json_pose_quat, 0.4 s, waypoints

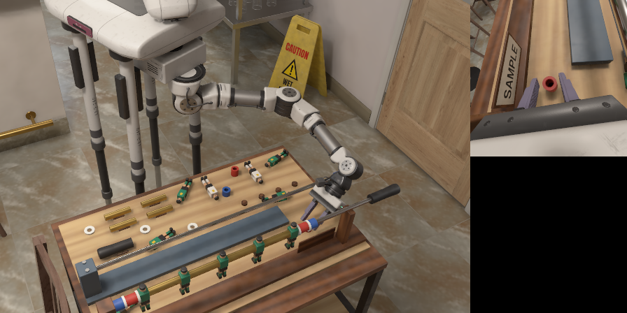R 817 -9 51, -12 -70 -71, -98 17 0, 40. Base. Camera 1338 -1047 1371, -47 57 -68, 75 66 4
{"arm": {"position": [0.817, -0.009, 0.051], "rotation": [0.293, 0.593, -0.708, 0.246], "gripper": 0.040}, "base": [0.000, 0.000, 0.000]}

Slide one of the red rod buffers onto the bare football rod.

{"arm": {"position": [0.817, -0.009, 0.035], "rotation": [0.292, 0.594, -0.708, 0.246], "gripper": 0.000}}
